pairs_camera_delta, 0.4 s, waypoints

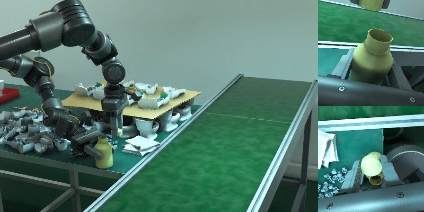R -140 83 1576, 4 95 32, -25 32 -91, 35. L -184 161 1612, 76 40 -52, -63 26 -73, 55. Camera 704, -3 -95 -31

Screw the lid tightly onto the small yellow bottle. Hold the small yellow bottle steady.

R: position x=-47 y=-13 z=+11 rotation rx=-0.4 ry=-9.5 rz=-2.7 grip=-35 | L: position x=+0 y=+1 z=+0 rotation rx=-0.2 ry=-0.2 rz=+0.6 grip=-10
